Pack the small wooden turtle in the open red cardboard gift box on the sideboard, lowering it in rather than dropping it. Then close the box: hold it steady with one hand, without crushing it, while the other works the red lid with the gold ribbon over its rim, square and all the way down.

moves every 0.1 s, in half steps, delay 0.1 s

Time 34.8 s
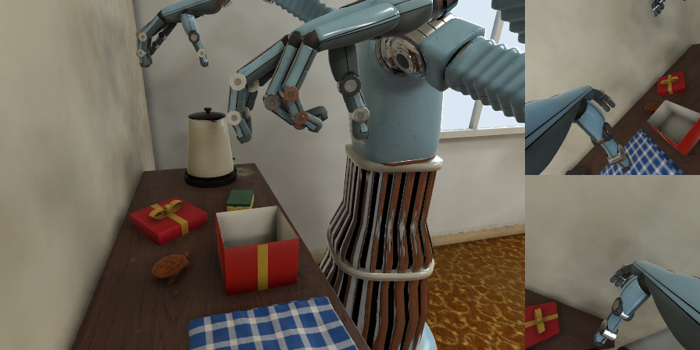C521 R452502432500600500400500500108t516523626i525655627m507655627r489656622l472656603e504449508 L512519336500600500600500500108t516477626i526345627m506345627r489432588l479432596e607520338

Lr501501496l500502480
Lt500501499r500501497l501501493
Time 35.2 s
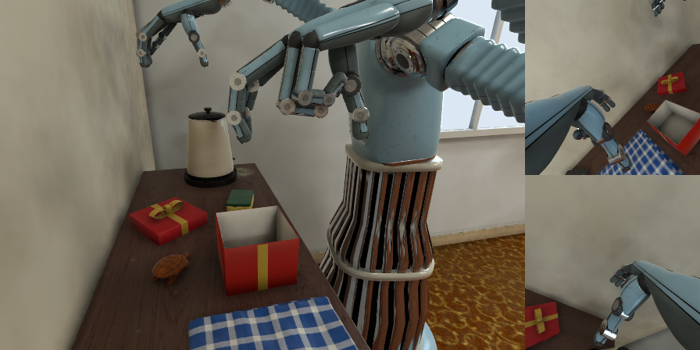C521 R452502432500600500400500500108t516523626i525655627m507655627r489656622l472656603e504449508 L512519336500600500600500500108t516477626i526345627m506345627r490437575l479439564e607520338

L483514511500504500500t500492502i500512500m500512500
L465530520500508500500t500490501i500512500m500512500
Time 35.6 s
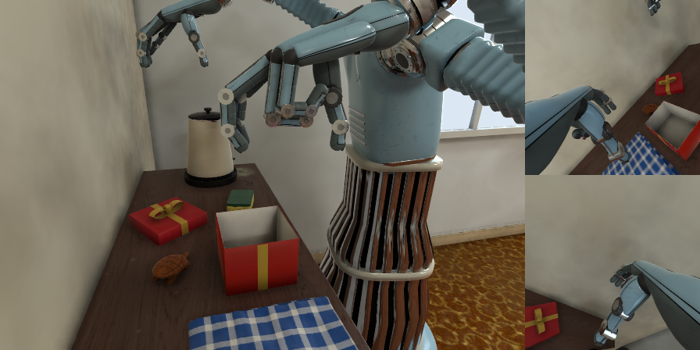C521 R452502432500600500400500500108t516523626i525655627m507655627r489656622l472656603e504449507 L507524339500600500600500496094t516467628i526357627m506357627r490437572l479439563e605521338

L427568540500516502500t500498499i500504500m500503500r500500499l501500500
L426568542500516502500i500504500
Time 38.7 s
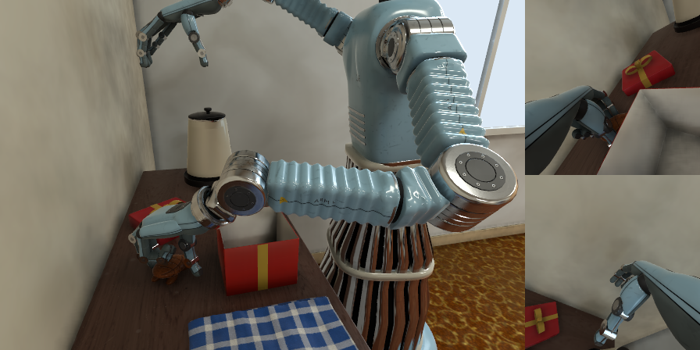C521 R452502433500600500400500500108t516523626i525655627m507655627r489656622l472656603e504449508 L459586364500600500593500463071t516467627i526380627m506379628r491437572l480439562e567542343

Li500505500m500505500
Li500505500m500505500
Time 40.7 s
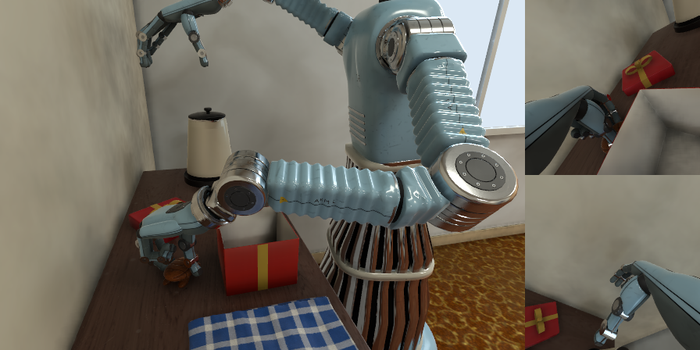C521 R452502432500600500400500500108t516523626i525655627m507655627r489656622l472656603e504449508 L459586364500600500593500463047t516465627i525403627m507402627r491438569l480439560e567542343

L506462499r499499497
L510436502500502500500t500498500m500502499
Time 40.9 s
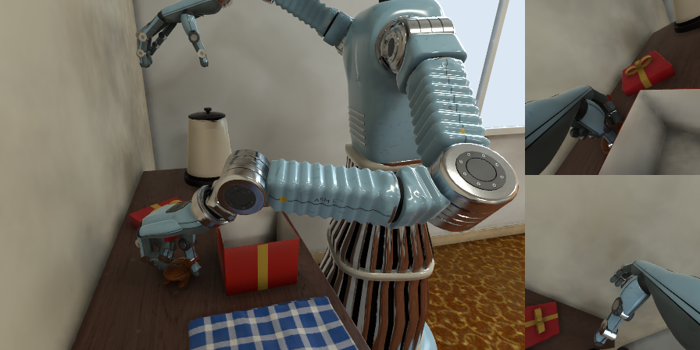C521 R452502432500600500400500500108t516523626i525655627m507655627r489656622l472656603e504449508 L460583364500600500593500463045t516465627i525404627m507403627r491438567l479439557e568540342

L516418501500504500500t500498500i500501500r500499498l501500499
L529412504500504500500t500501499m500502500r500499505l501500505
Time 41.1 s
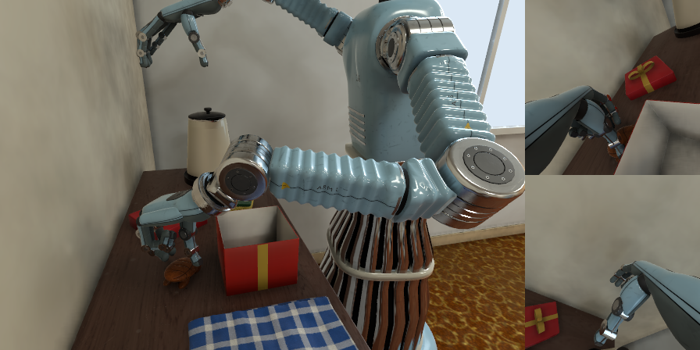C521 R452502432500600500400500500108t516523626i525655627m507655627r489656622l472656603e504449508 L461576364500600500592500462043t516464627i525405627m507404627r491438566l479439557e568536339

L527440504t500496500i501502500m500503500r500499506l501500506
L512478502t500495500
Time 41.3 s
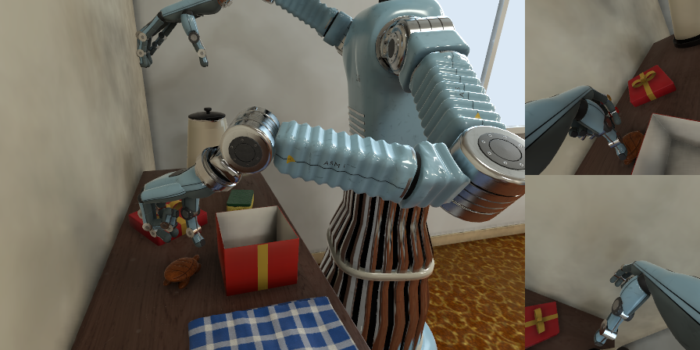C521 R452502432500600500400500500108t516523626i525655627m507655627r489656622l472656603e504449508 L464567364500600500592500461042t516463627i525405627m507405627r491438568l479439559e571532337

Lt500495500l501500502
L500500500t500495500
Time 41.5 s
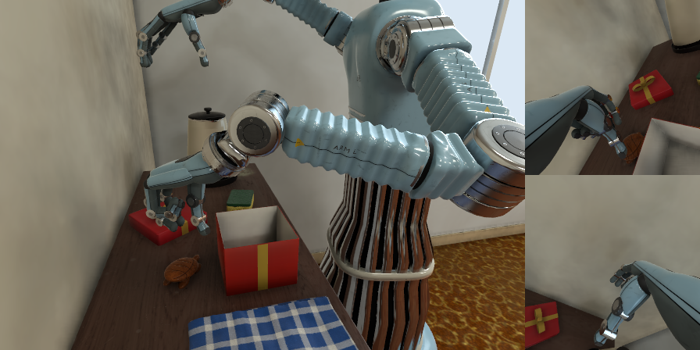C521 R452502432500600500400500500108t516523626i525655627m507655627r489656622l472656603e504449508 L465566364500600500592500461036t516459627i526407627m507406627r491437571l479439562e571532337

Lt500495500
Lt500495500
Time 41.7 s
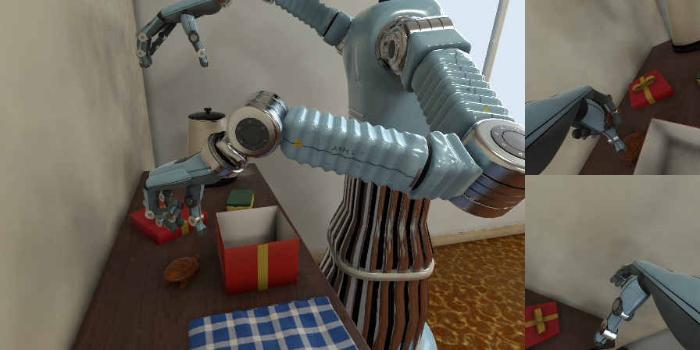C521 R452502432500600500400500500108t516523626i525655627m507655627r489656622l472656603e504449508 L465566364500600500592500461033t516456628i526407627m507407627r491437572l480439562e571532337

Lt500495500
Lt500495500
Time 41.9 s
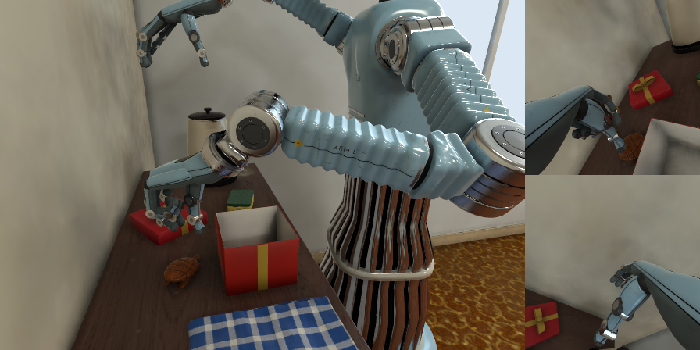C521 R452502432500600500400500500108t516523626i525655627m507655627r489656622l472656603e504449508 L465565364500600500592500460028t517452628i526407627m507407627r491437572l480439563e571532337

Lt500505499
Lt499496498
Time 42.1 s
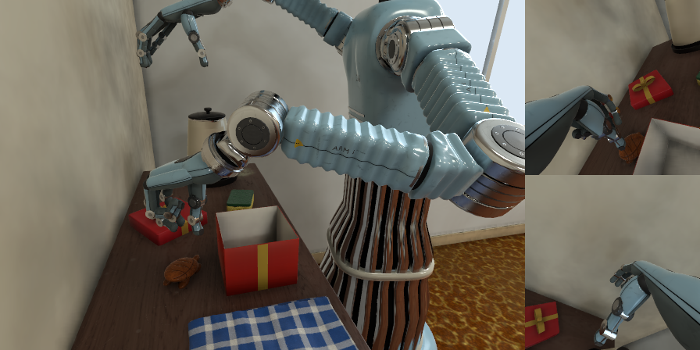C521 R452502432500600500400500500108t516523626i525655627m507655627r489656622l472656603e504449508 L465566364500600500592500460024t517447629i526407627m507407627r491437572l480439563e571532337

L500500500t499483500i500485500m500484500
L500504500t500493500i501477501m500476501
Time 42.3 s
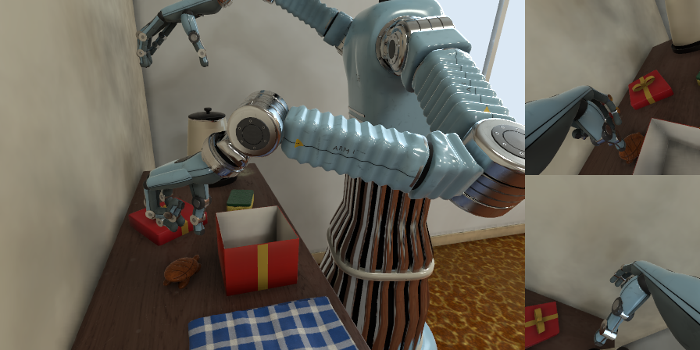C521 R452502433500600500400500500108t516523626i525655627m507655627r489656622l472656603e504449508 L465566364500600500592500460027t516450628i526407627m507407627r491437572l480439563e571532337

L500506500t500509500i500468501m500470501
L500508498t501511500i499476500m500477500
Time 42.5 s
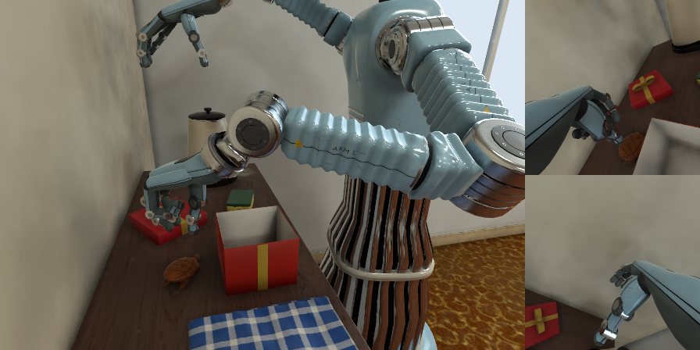C521 R452502432500600500400500500108t516523626i525655627m507655627r489656622l472656603e504449508 L465566364500600500592500460036t516440629i527388628m507387628r491437572l480439563e571532337

L502508498500498500500t500508500m500486499
L502510498t500503499
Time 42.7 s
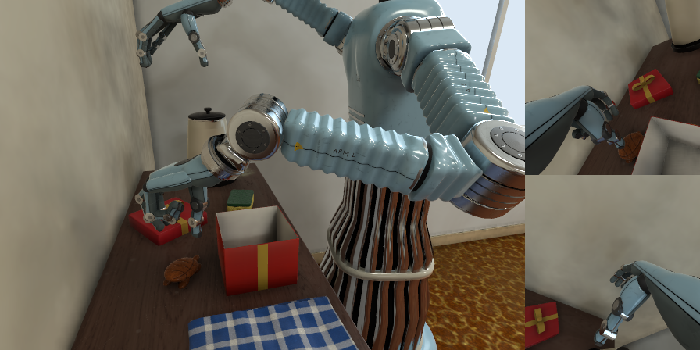C521 R452502432500600500400500500108t516523626i525655627m507655627r489656622l472656603e504449508 L465567364500600500592500461059t516450630i526374628m507374628r491437572l480439563e571533337

L502512498t500502498
L502512498
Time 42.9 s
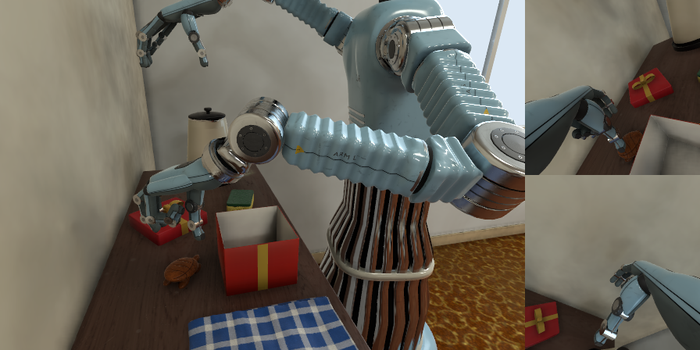C521 R452502432500600500400500500108t516523626i525655627m507655627r489656622l472656603e504449508 L465568363500600500592500461067t516452629i526369627m507369627r491437572l480439563e571533338

L499512496500498500500
L499514496
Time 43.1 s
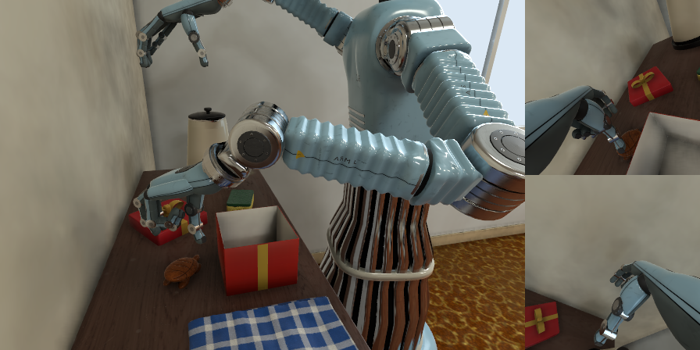C521 R452502432500600500400500500108t516523626i525655627m507655627r489656622l472656603e504449508 L465570363500600500592500461068t516453628i526369627m507369627r491437572l480439563e572534338

L501514496
L501512496
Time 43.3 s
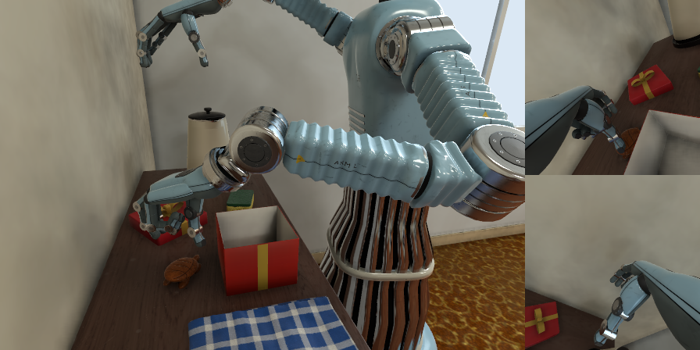C521 R452502432500600500400500500108t516523626i525655627m507655627r489656622l472656603e504449508 L465571363500600500593500462067t516453628i526369627m507369627r491437572l480439563e572534338

L501512496500498500500
L500510498
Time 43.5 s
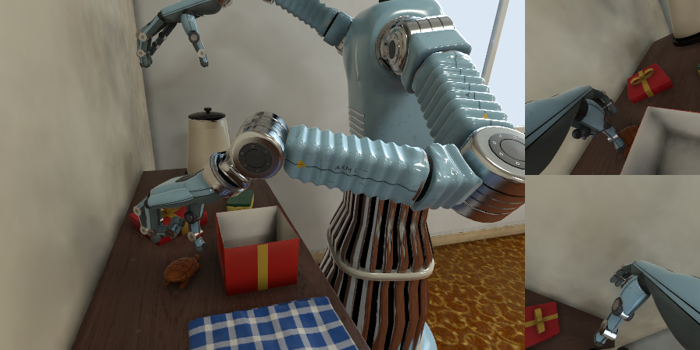C521 R452502432500600500400500500108t516523626i525655627m507655627r489656622l472656603e504449508 L465573362500600500593500462067t516453628i526369627m507369627r491437572l480439563e572535339

L500510498
L500508498
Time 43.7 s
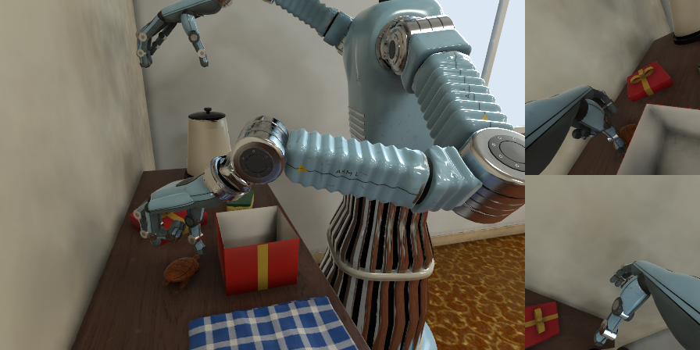C521 R452502432500600500400500500108t516523626i525655627m507655627r489656622l472656603e504449508 L465574362500600501593500463067t516453628i526369627m507369627r491437572l480439563e572536339

L502508498498498500500
L502506498
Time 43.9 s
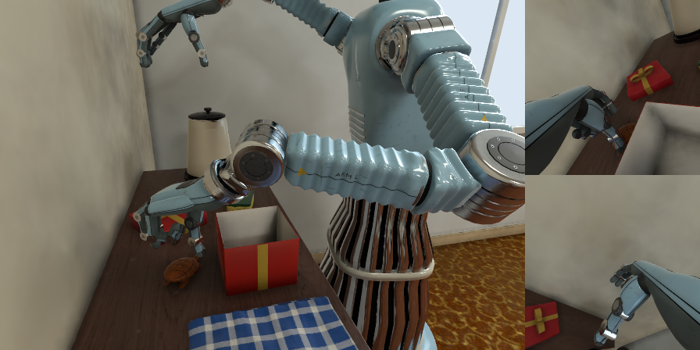C521 R452502432500600500400500500108t516523626i525655627m507655627r489656622l472656603e504449508 L465575361500600501593500463067t516453628i526369627m507369627r491437572l480439563e572536339

L500504500
L500504500
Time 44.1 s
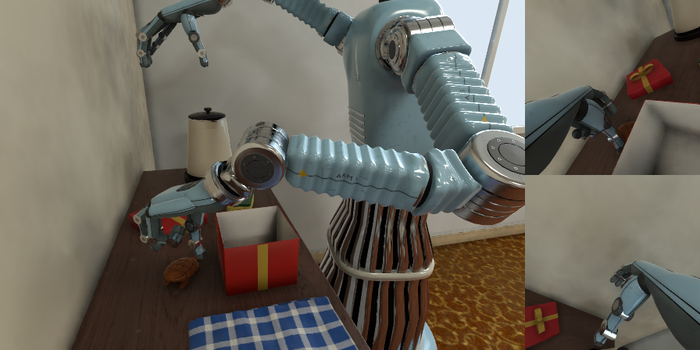C521 R452502432500600500400500500108t516523626i525655627m507655627r489656622l472656603e504449508 L465576361500600500593500464067t516453628i526369627m507369627r491437572l480439563e573536339

hold
hold
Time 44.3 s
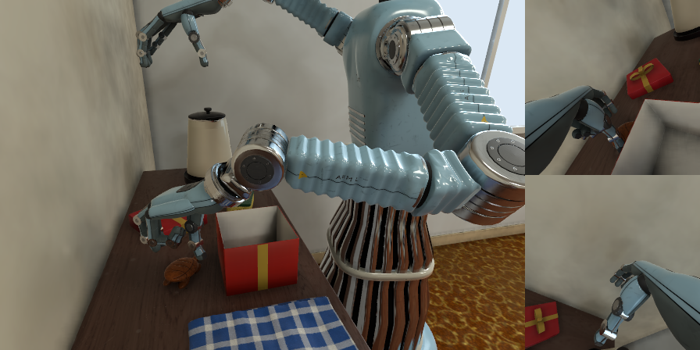C521 R452502432500600500400500500108t516523626i525655627m507655627r489656622l472656603e504449508 L465576361500600500593500464067t516453628i526369627m507369627r491437572l480439563e573536339

hold
L500516500
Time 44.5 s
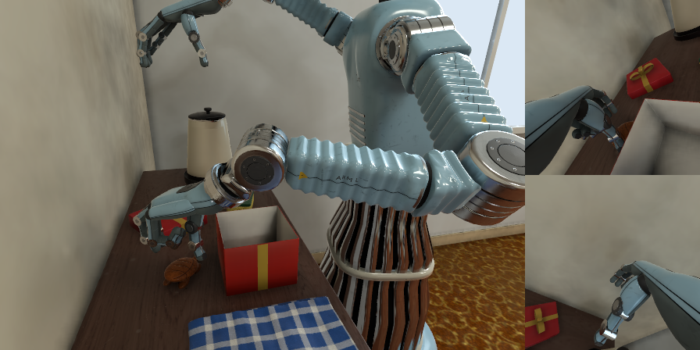C521 R452502432500600500400500500108t516523626i525655627m507655627r489656622l472656603e504449508 L465576361500600500593500464067t516453628i526369627m507369627r491437572l480439563e573536339

L500532502
L500534502
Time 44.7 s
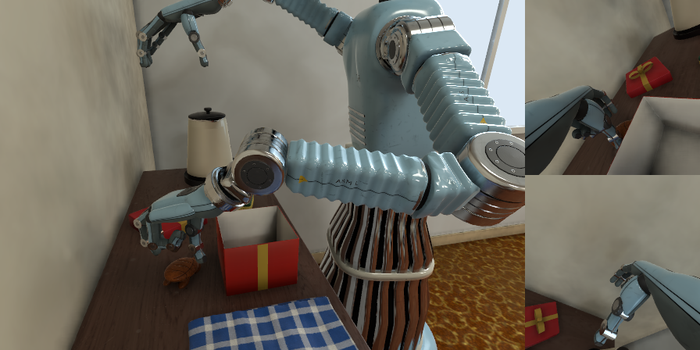C521 R452502433500600500400500500108t516523626i525655627m507655627r489656622l472656603e504449508 L465579361500600500593499464067t516453628i526369627m507369627r491437572l480439563e573537340

L500526500500502502500
L502524500
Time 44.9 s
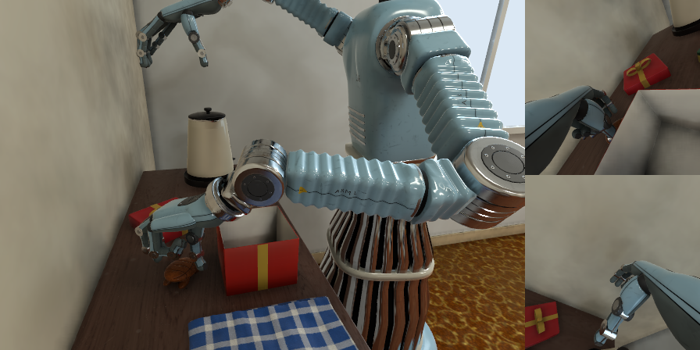C521 R452502432500600500400500500108t516523626i525655627m507655627r489656622l472656603e504449508 L465582361500600500593500464067t516453628i526369627m507369627r491437572l480439563e573539341

L502522502500500500500
L500512502
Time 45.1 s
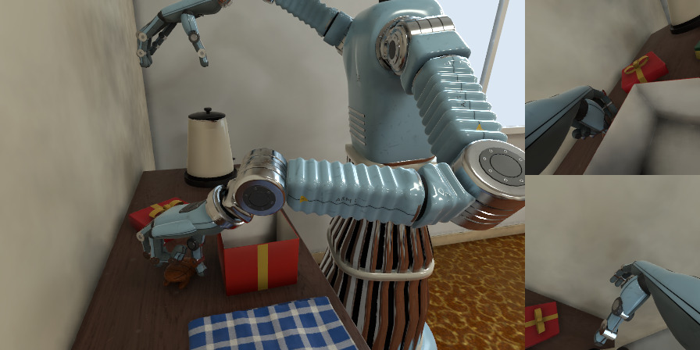C521 R452502432500600500400500500108t516523626i525655627m507655627r489656622l472656603e504449508 L465585361500600500593500463067t516453628i526369627m507369627r491437572l480439563e573540342

hold
hold
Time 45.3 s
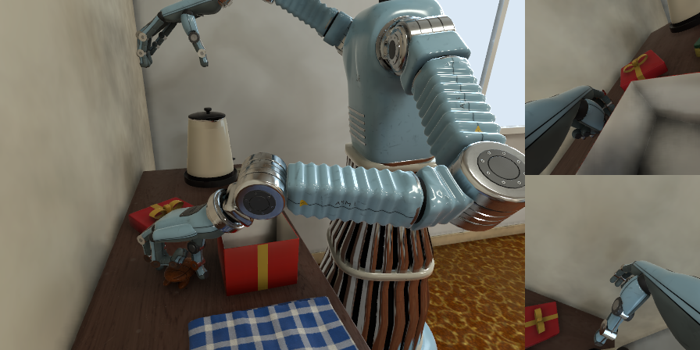C521 R452502432500600500400500500108t516523626i525655627m507655627r489656622l472656603e504449508 L465586361500600500593500463067t516453628i526369627m507369627r491437572l480439563e573541342

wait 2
Lt500495500i500505500m500505500
hold
Lt500495500i500505500m500505500
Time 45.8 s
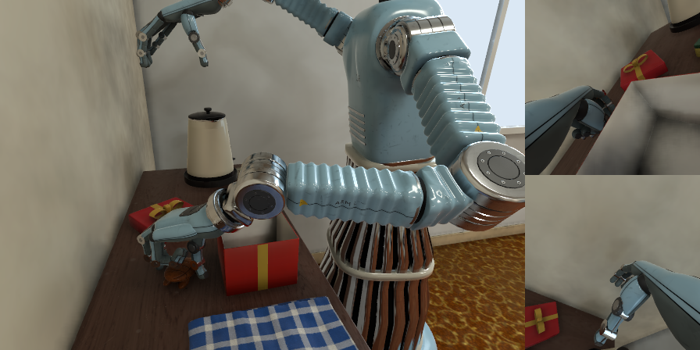C521 R452502432500600500400500500108t516523626i525655627m507655627r489656622l472656603e504449508 L465586361500600500593500463062t516450628i526372627m507371627r491437572l480439563e573541342

Lt500495500i500505500m500505500
Lt500495500i500505500m500505500
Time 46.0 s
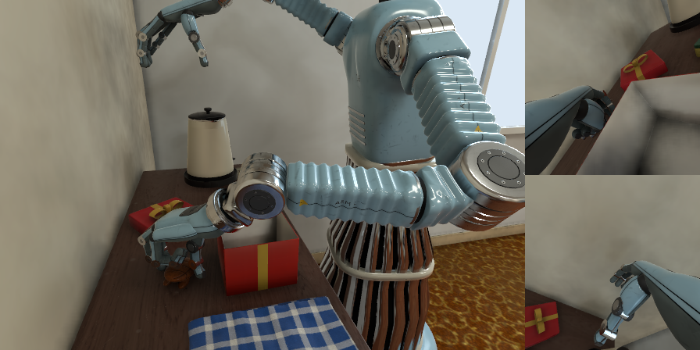C521 R452502432500600500400500500108t516523626i525655627m507655627r489656622l472656603e504449508 L465586361500600500593500463057t516448628i526375627m507374627r491437572l480439563e573541342

Lt500495500i500505500m500505500
Lt500496499i500505500m500505500
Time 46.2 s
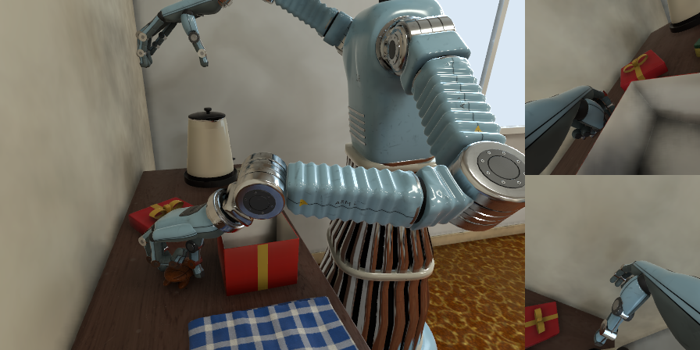C521 R452502432500600500400500500108t516523626i525655627m507655627r489656622l472656603e504449508 L465586361500600500593500463051t516445628i526378627m507377627r491437572l480439563e573541342

Lt500501500i500505500m500500501
Lt500499500i500501500m500501500
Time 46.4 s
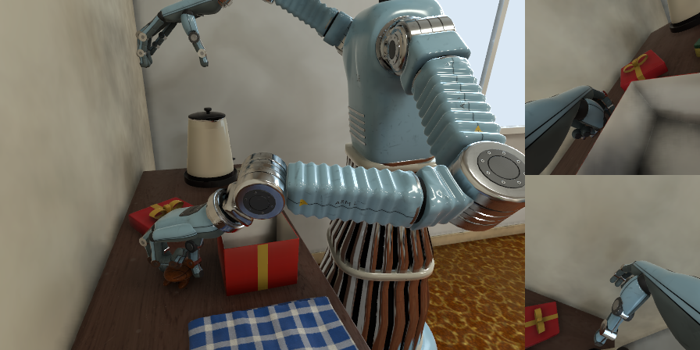C521 R452502432500600500400500500108t516523626i525655627m507655627r489656622l472656603e504449508 L465586361500600500593500463047t516443627i526380627m507379627r491437572l480439563e573541342

Lt500497500i500501500m500503500r500500497l500500498
Lt500493500i500502500m500504499r500501496l501500496
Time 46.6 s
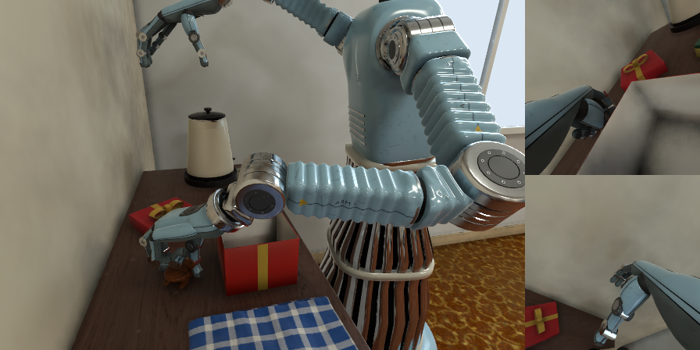C521 R452502432500600500400500500108t516523626i525655627m507655627r489656622l472656603e504449508 L465586361500600500593500463048t516444628i526381627m507379627r491437572l480439562e573541342

Lt500493500i499503500m500504499
Lt500492500i499505500m500505499r500500496l501500496
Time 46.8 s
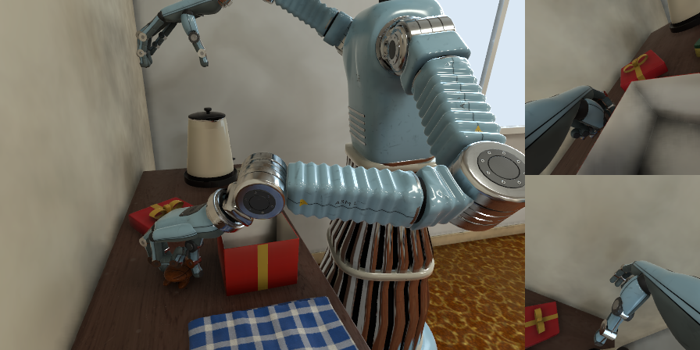C521 R452502432500600500400500500108t516523626i525655627m507655627r489656622l472656603e504449508 L465586361500600500593500463046t516443628i526381627m507379627r491437569l479439560e573541342

Lr500500496l501500497
Lr499500496l500500497
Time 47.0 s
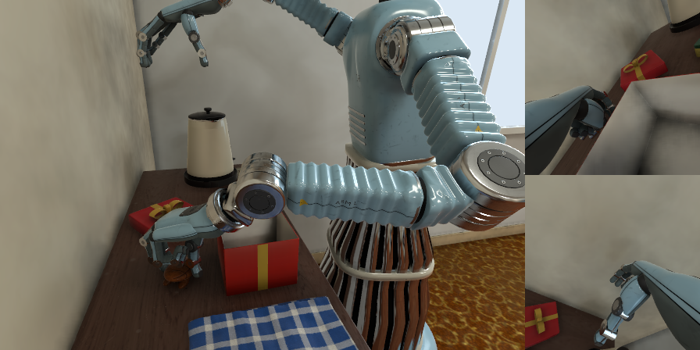C521 R452502432500600500400500500108t516523626i525655627m507655627r489656622l472656603e504449508 L465586361500600500593500463045t516442628i525381628m507380627r491438567l480439557e573541342

Lr499500496l500500497
Lr499500496l500500497
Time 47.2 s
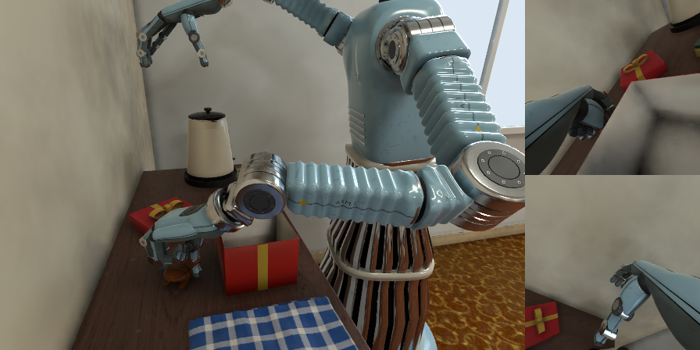C521 R452502432500600500400500500108t516523626i525655627m507655627r489656622l472656603e504449508 L465586361500600500593500463045t516442628i525381628m507380627r491438564l479439555e573540342

hold
Lr500499497l500499497
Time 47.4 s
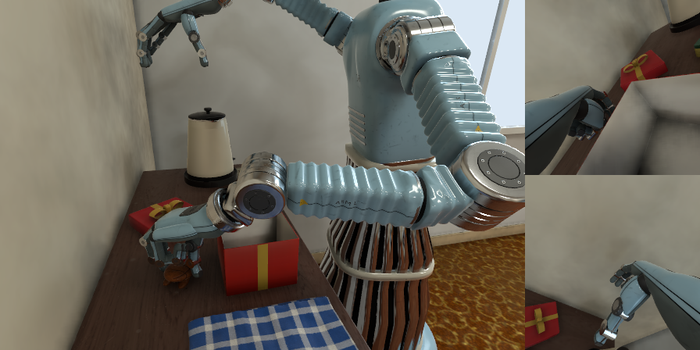C521 R452502432500600500400500500108t516523626i525655627m507655627r489656622l472656603e504449508 L465586361500600500593500463045t516442628i525381628m507380627r490438562l479439554e573540342

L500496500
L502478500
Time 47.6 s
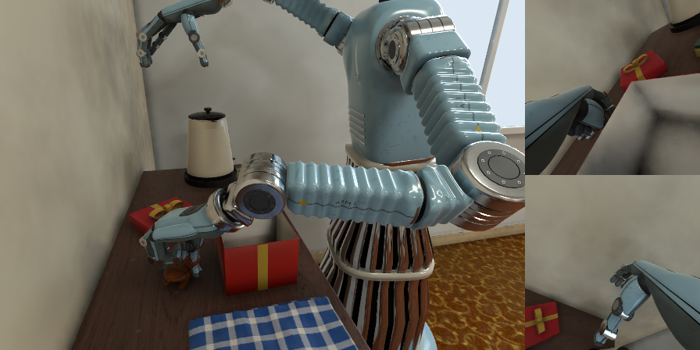C521 R452502432500600500400500500108t516523626i525655627m507655627r489656622l472656603e504449508 L465586361500600500593500463045t516442628i525381628m507380627r491438560l478438552e573540342

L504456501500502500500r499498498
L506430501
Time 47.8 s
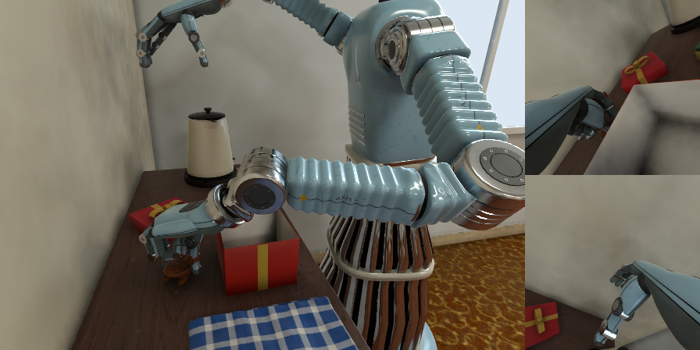C521 R452502432500600500400500500108t516523626i525655627m507655627r489656622l472656603e504449508 L465583361500600500593500463044t516442628i525383628m507379627r491438559l478438551e573540341

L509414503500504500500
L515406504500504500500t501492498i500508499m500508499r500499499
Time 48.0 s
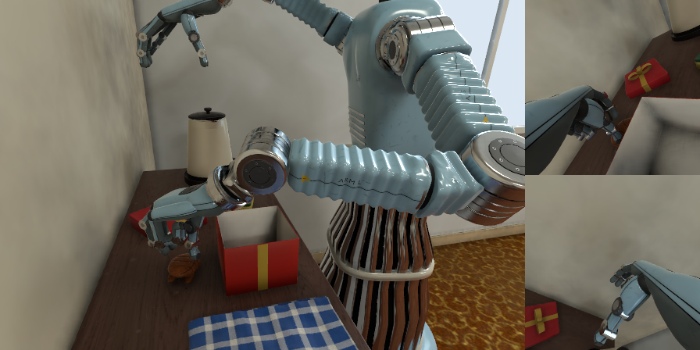C521 R452502432500600500400500500108t516523626i525655627m507655627r489656622l472656603e504449508 L466572361500600500592500462035t516436628i525385627m507384626r490436558l478438551e574534338

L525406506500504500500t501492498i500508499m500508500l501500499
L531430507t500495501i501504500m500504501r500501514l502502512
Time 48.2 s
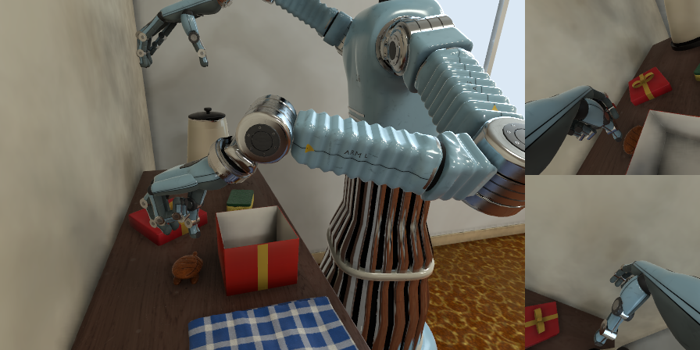C521 R452502432500600500400500500108t516523626i525655627m507655627r489656622l472656603e504449508 L468564362499600500592500461027t517432627i525390627m507388626r490436558l478438551e574532337

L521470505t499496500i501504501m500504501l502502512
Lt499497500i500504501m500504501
